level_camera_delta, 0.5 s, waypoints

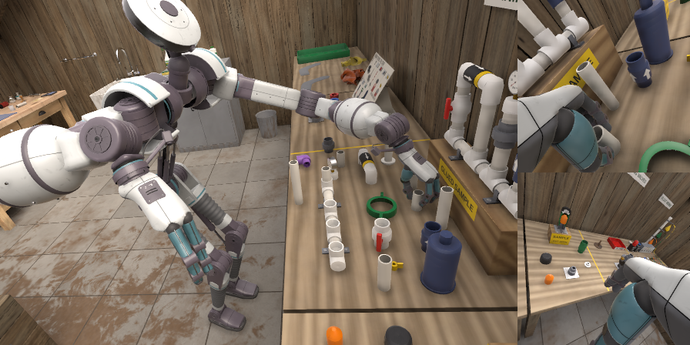R -221 420 438, 1 100 0, 61 -1 -79, 119, tips 21 -14 152, 30 130 154, 6 130 155. L 419 708 844, 0 100 0, -66 -1 75, 25, tips 22 -35 153, 34 -80 155, 9 -81 154. Base. Camera 757, -9 52 85, 98 18 0

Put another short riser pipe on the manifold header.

R500500500t500500500i500500500m500500500 L498452499500504500485t502485496i499509498m500507498 B500500500
